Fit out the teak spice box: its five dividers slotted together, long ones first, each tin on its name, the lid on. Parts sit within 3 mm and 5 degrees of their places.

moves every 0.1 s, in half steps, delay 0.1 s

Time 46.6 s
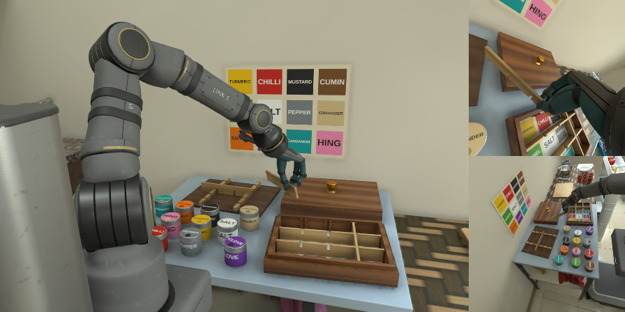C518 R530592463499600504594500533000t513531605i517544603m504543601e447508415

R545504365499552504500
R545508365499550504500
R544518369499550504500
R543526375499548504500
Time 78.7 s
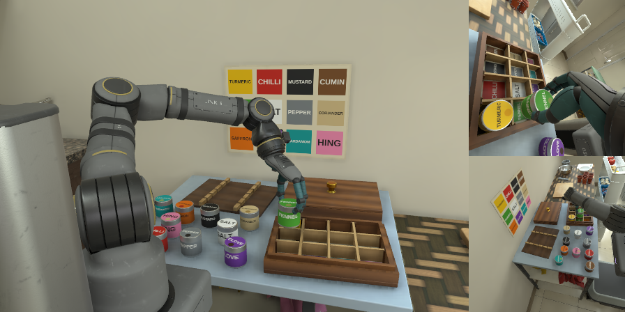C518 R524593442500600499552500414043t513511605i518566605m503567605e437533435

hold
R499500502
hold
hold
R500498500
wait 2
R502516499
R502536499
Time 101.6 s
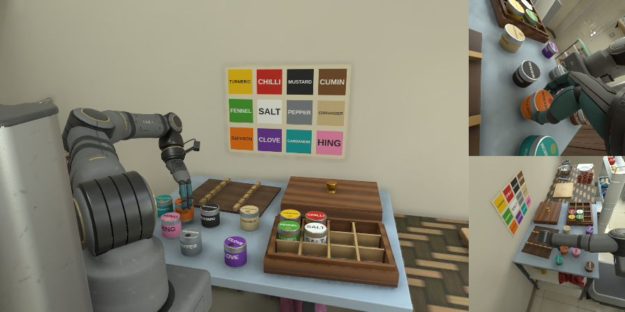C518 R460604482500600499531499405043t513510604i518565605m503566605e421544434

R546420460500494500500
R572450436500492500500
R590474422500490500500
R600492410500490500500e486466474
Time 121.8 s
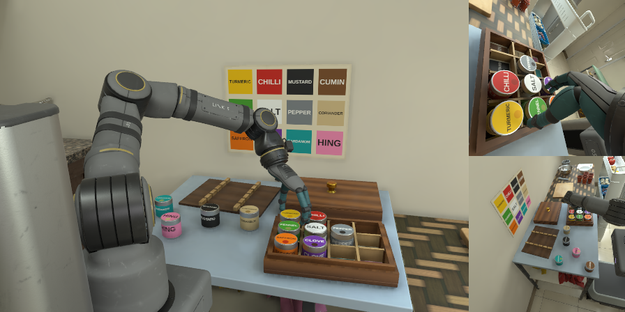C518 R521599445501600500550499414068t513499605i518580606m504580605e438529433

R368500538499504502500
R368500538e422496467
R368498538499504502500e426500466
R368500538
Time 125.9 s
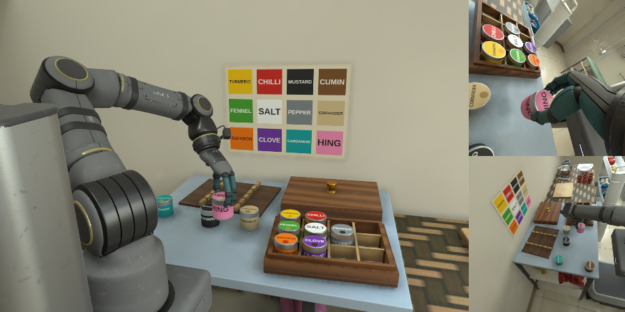C518 R490591449499600500548501412043t513510605i517565605m503566605e419522419

R635500442
R634500444501498498500
R634498444
R634498444
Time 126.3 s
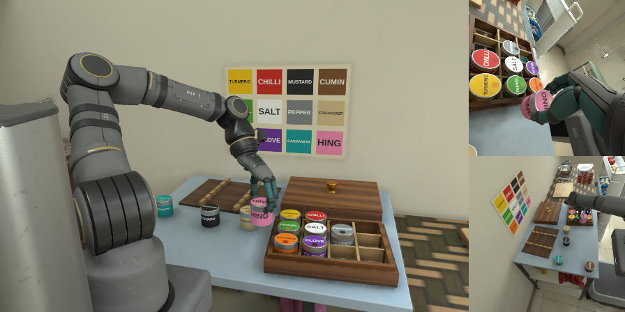C518 R514591439499600500549501413043t513509605i517565605m503566605e433521426

R634500444501498498500
R634500444501496498500
R634500444
R634502444
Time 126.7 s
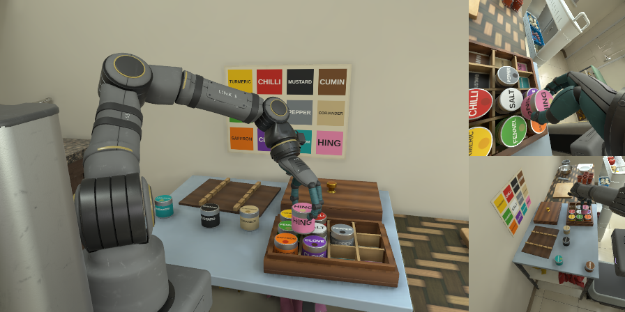C518 R533591431499600500550501413043t513509605i517565605m503566605e444522429

R634504444500498500500
R630506447
R613506453501496498500
R590506464
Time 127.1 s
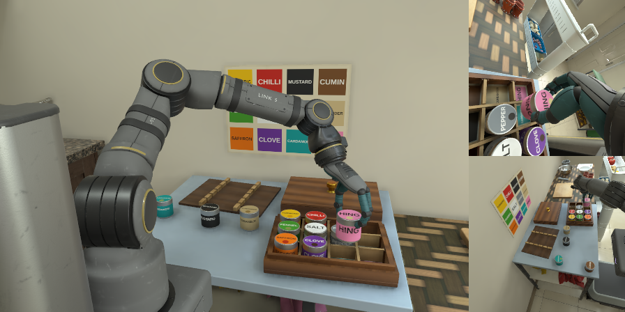C518 R557592421499600500551500414043t513510605i517565605m503566605e466526430

R556506477
hold
hold
hold
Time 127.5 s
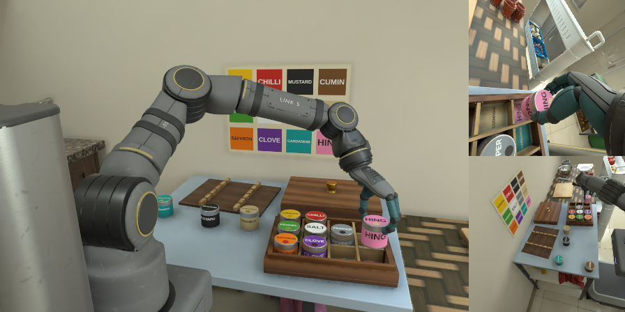C518 R564593418500600500552500414043t513509605i517565605m503566605e472528429

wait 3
Rt499515499
hold
hold
R500516500499500502500
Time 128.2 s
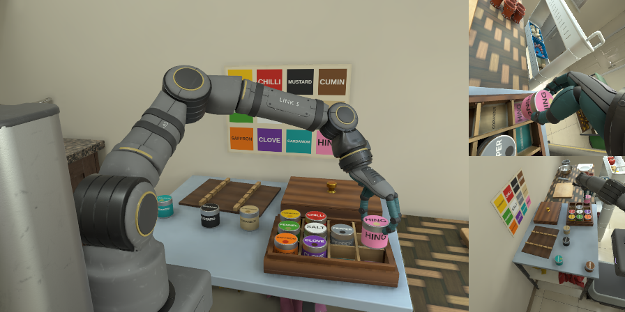C518 R564593418500600500552500414043t512509605i517565605m503566605e472528429

R502536501497500503500
R502558501
R502566501
R500562500
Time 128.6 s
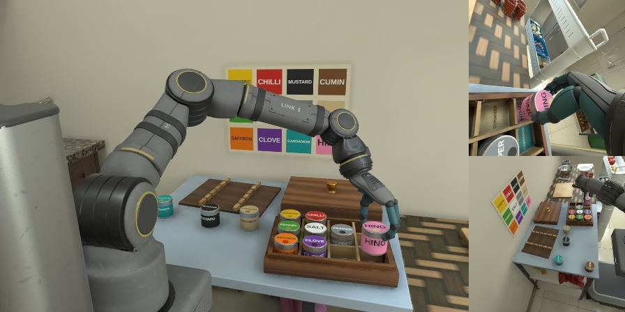C518 R564599418499600499552500414043t511509605i517565605m503566605e474532430

R499548498e505526512
R500528500t501515498
hold
R500502500
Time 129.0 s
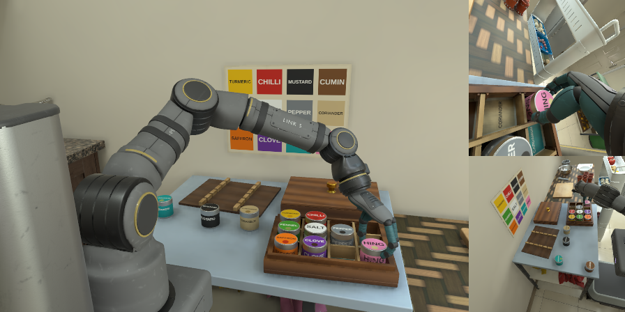C518 R564607418499600499552500414043t511509605i517565605m503566605e474535432

hold
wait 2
R500500500t501507499i500496499m500497499
R500502500t500500501i500499500m500499500
Rt500499500i500501500m500501500
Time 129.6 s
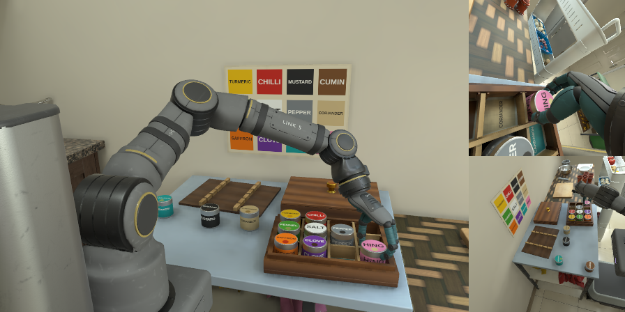C518 R564607418499600499552500414044t512509605i517565605m503566605e474535432

Rt500499500i500502500m500502500
Rt500499500i500503500m500503500
R500496500t500498500i500503500m500503500
R500478500t500492500i500510500m500509500
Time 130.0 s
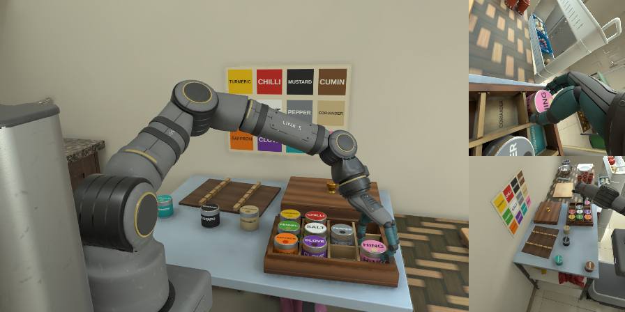C518 R564607418499600499552500414050t512506605i518568605m503569605e474535432

R497458503500498500500t501491500i500512500m500511500
R475450518500486500500t501494500i500509500
R447458536500474500500
R420474554500462500500
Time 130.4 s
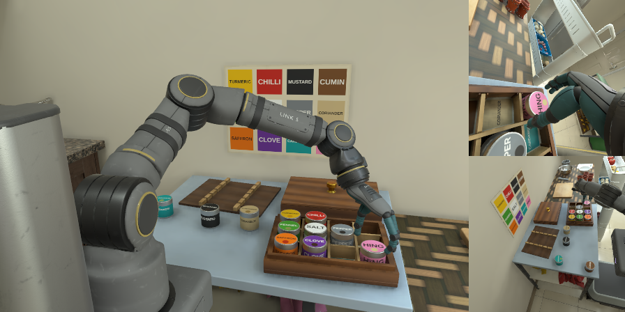C518 R561601420499600499557500418068t512498605i518579606m503579605e469530431

R407488565500456500500
R400496567500454500500
R397500568499452502500
R397500568499452502500
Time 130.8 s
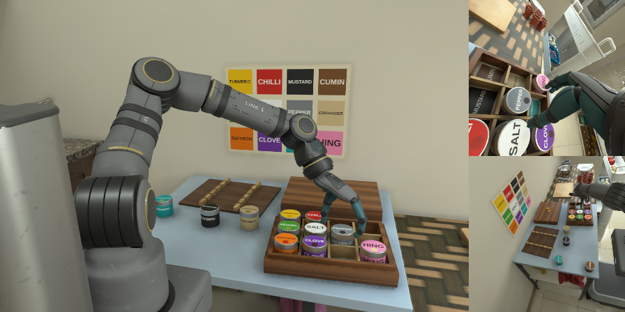C518 R547599429500600499574500432068t513498605i518579606m503579605e457524430

R397500568499452502500
R397500568502454501500
R397498568502454501500
R397500570502454501500
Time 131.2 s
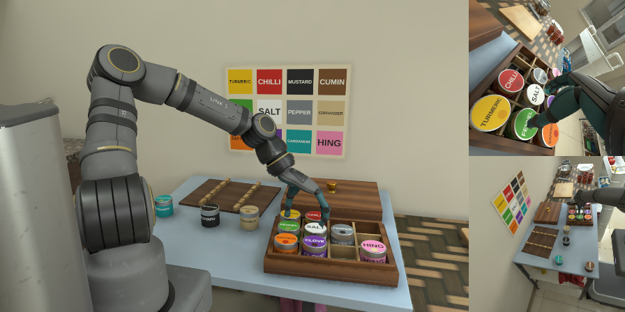C518 R528599442500600500591500458068t513498605i518579606m503579605e438517423

R399500571499452502500
R399500571499452502500
R401500571499452502500
R400498573500452500500
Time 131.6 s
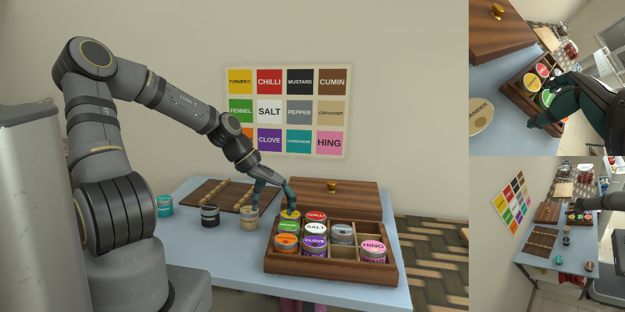C518 R511599454500600500599500484068t513498605i518579606m503579605e429514416

R400500573500452500500
R398502573502452501500
R399506571501454502500
R398514564501454502500
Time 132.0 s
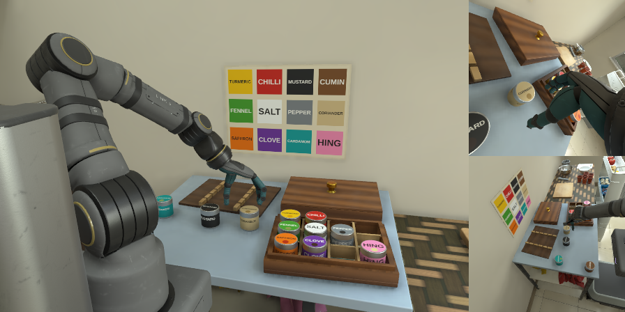C518 R496599465500600500600500508068t513498605i518579606m503579605e424513412

R401520561499454502500
R414524552500458500500
R431524542500466500500
R458516526502478501500
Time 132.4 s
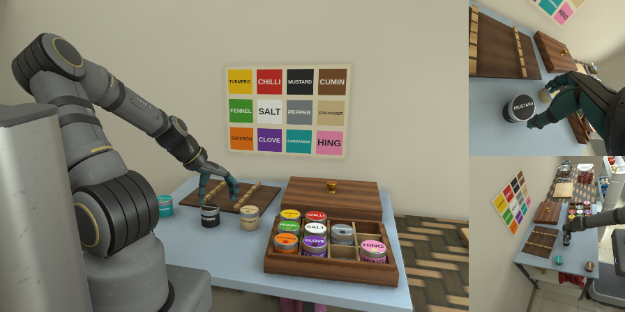C518 R479603475500600500594500535068t513498605i518579606m503579605e420513409

hold
hold
R502500501
hold
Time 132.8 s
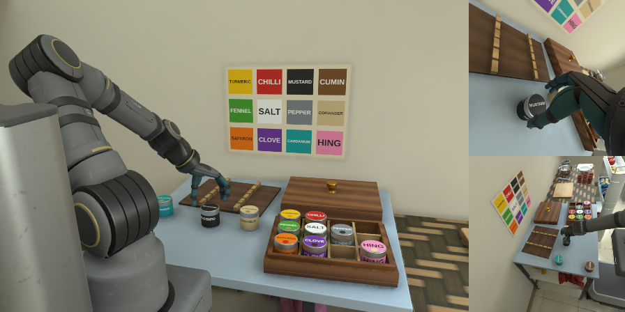C518 R476604477500600500592500539068t513498605i518579606m503579605e419513408

hold
hold
hold
R504500499
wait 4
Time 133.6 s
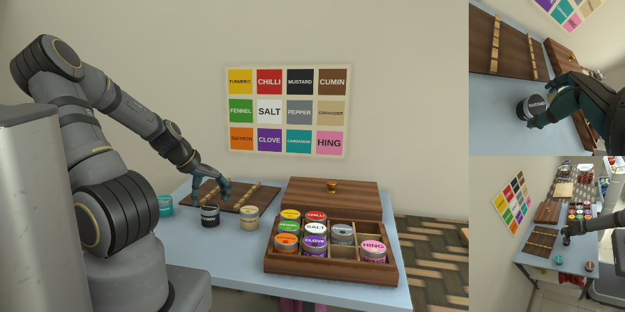C518 R477604477500600500592500539068t513498605i518579606m503579605e420513409

R501526498t500503500i500496500m501495500
R499546498498498501500t500509500i500490500m501489500
R499548498t500510500i500489500m500488500
Rt500509500i500490500m500489500
Rt500509500i500496500m500495500
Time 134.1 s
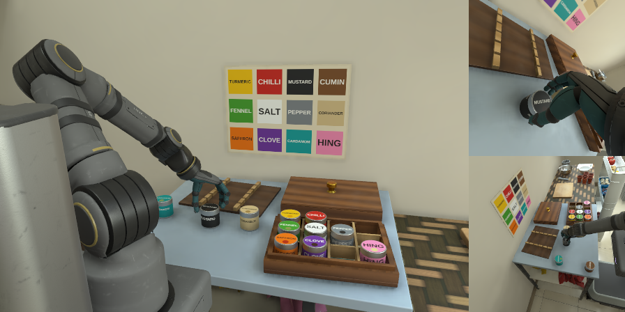C518 R476610477500600499592501540050t513507605i518570606m503569605e419516412

Ri500495500m500496500
Rt500501499i500498499m500499499
Rt500506499i500494499m500497499
Rt501511499i500492499m500495499
R502498501m500496499
R502486501t501514499i499490499m500493499
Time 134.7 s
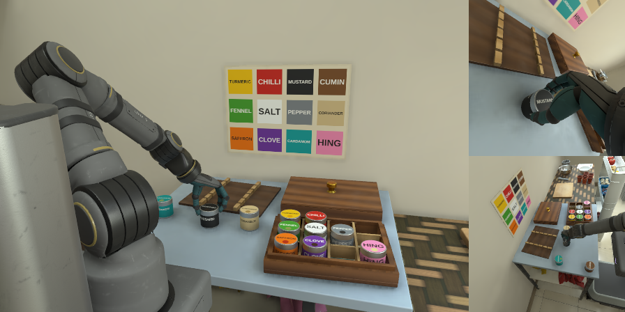C518 R476611476500600499592501540044t513509605i518566605m503566605e419516412

R502468501t501514498
R502434501
R506406500t500515498
R529402491500498500500
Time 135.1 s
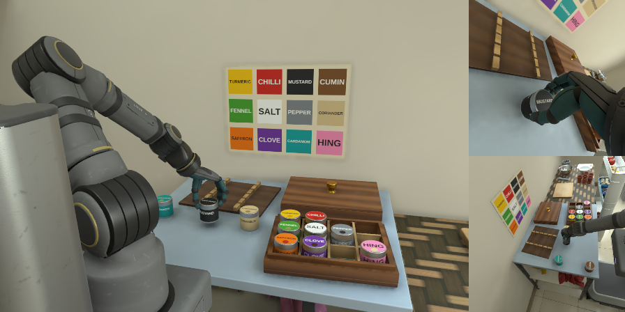C518 R476604477500600499592501540043t513509604i517565605m503565605e420514410

R560420483500496500500
R597450476500496500500
R620476469500494500500
R633492464500494500500
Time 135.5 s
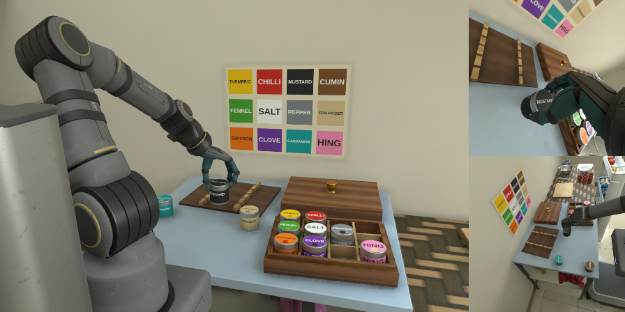C518 R489592473499600500591501542043t513509604i517565605m503565605e429506403

R635498459500494500500
R636500453500494500500
R633500448501494498500
R633498448501494498500
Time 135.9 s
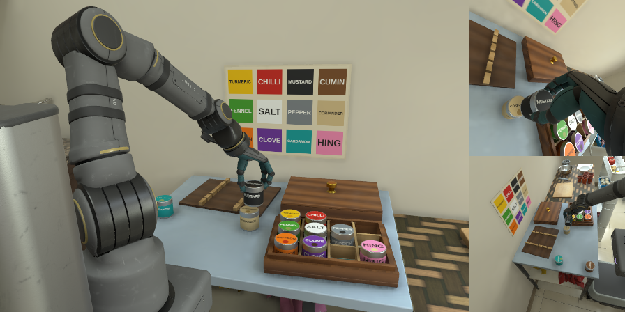C518 R511592466499600499589501546043t513509604i517565605m503565605e443503404

R633498450501494498500
R636498453500494500500
R638500453502494501500
R638502453502494501500
